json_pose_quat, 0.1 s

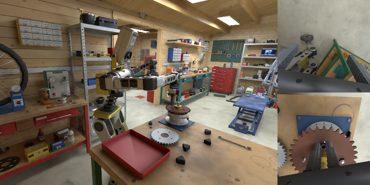R 480 6 143, 0 0 -100, 24 97 0, 12. L 242 437 213, 0 0 -100, 98 -19 0, 110. Base. Camera 503 -1074 500, -25 93 -26, 96 27 3
{"right": {"position": [0.480, 0.006, 0.143], "rotation": [0.001, 0.120, 0.993, 0.001], "gripper": 0.012}, "left": {"position": [0.242, 0.437, 0.213], "rotation": [0.001, -0.773, -0.635, 0.001], "gripper": 0.110}, "base": [0.000, 0.000, 0.000]}

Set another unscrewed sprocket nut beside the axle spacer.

{"right": {"position": [0.479, 0.005, 0.147], "gripper": 0.000}, "left": {"position": [0.241, 0.437, 0.213]}}
